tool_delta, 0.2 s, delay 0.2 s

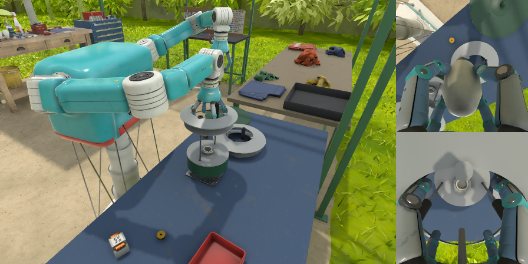R 44 406 734, 1 100 -1, 97 -1 25, 111, tips 0 -62 125, 62 0 125, 0 62 126, -62 0 125. L 99 307 1024, 0 100 0, 35 0 94, 45, tips 0 29 122, 30 0 122, 0 -29 122, -29 0 122. Base. Camera 679, 1 54 84, 100 -1 0

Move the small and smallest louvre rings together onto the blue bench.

R484465449500500500515t500489497i509500497m500510497r490500497 L500500500500500500485t500471484i456499469m504542470r539499475
